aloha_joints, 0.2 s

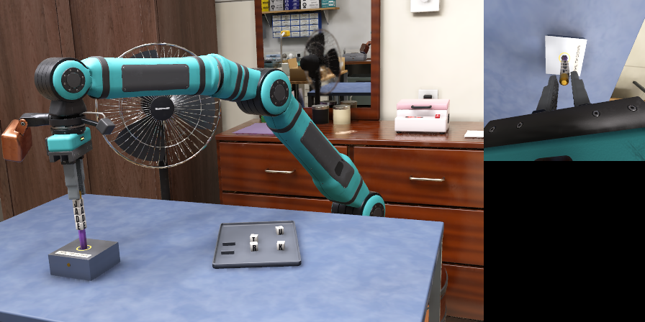R joints 49 39 47 0 94 48, 690 -720 168, 0 1 -100, 99 -12 0, 22. Base. Camera 1814 -417 470, -97 3 -22, 4 100 -5
[0.853, 0.682, 0.815, 0.001, 1.646, 0.838, 0.20, 0.000, 0.000, 0.000]

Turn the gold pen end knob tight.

[0.854, 0.679, 0.819, 0.004, 1.640, 0.218, 0.20, 0.000, 0.000, 0.000]
